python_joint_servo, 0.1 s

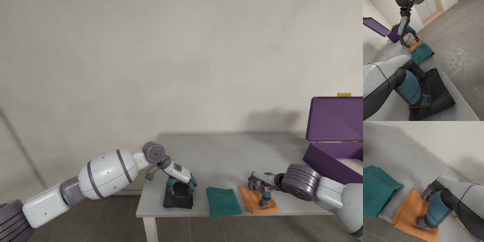R joints 61 71 -44 121 42 -62 50, 659 -355 823, 1 1 -100, 100 0 1, 58, tips 21 19 153, 30 97 155, 6 98 154. L joints 87 36 -65 101 -95 67 144, 672 4 823, 1 0 -100, 0 100 0, 59, tips 21 -19 153, 30 -98 155, 6 -98 154. Torso joints 403. Base. Head 0 24. Camera 238 0 1389, 91 0 -41, 0 -100 0
right.servo_j([1.072, 1.232, -0.774, 2.110, 0.740, -1.091, 0.877])
right.gripper.move(0.058)
right.move_thumb(0.021, 0.019, 0.153)
right.move_index(0.030, 0.097, 0.155)
right.move_middle(0.006, 0.098, 0.154)
left.servo_j([1.513, 0.636, -1.133, 1.765, -1.654, 1.173, 2.517])
left.gripper.move(0.059)
left.move_thumb(0.021, -0.019, 0.153)
left.move_index(0.030, -0.098, 0.155)
left.move_middle(0.006, -0.098, 0.154)
torso.move(0.403)
base.move(0.000, 0.000, 0.000)
head.move(0.000, 0.420)

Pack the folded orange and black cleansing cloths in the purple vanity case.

right.servo_j([1.065, 1.232, -0.775, 2.110, 0.729, -1.082, 0.881])
right.gripper.move(0.060)
right.move_thumb(0.021, 0.018, 0.153)
right.move_index(0.029, 0.099, 0.155)
right.move_middle(0.007, 0.098, 0.154)
left.servo_j([1.507, 0.650, -1.128, 1.759, -1.638, 1.178, 2.498])
left.gripper.move(0.061)
left.move_thumb(0.021, -0.018, 0.153)
left.move_index(0.030, -0.099, 0.155)
left.move_middle(0.006, -0.099, 0.154)
